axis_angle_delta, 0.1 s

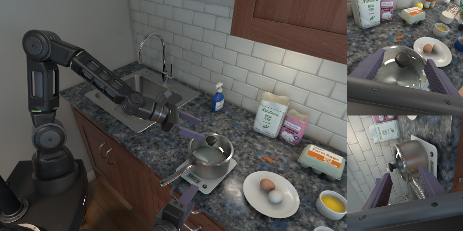R 563 -31 1062, 51 82 -27, -14 -23 -96, 52. L 607 211 1124, 87 2 -48, 2 -100 0, 78. Camera 504 -434 1687, 1 79 -61, 100 -2 -1

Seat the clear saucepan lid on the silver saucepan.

right position: 0.0 0.0 0.0; rotation: -0.60 0.44 -0.66 0.1
left position: -2.3 -0.1 2.6; rotation: -0.17 0.96 -0.22 0.2
